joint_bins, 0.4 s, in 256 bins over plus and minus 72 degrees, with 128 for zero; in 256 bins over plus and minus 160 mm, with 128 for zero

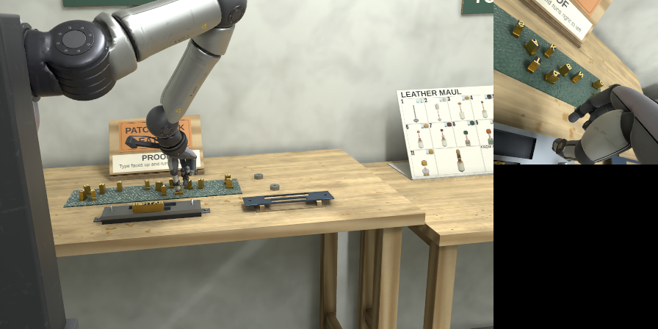R joints 137 58 -3 129 22 47 -53, 399 -300 60, 1 2 -100, 89 -46 0, 15, tips 12 20 104, 13 59 105, 6 36 62, -8 34 55. Torso joints 836. Base. Camera -750 -312 435, 95 -12 -28, -14 -99 -3

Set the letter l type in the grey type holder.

105 114 152 88 184 138 134 49 128 128 128 128 128 128 128 128 128 128 128 128 129 128 128 128
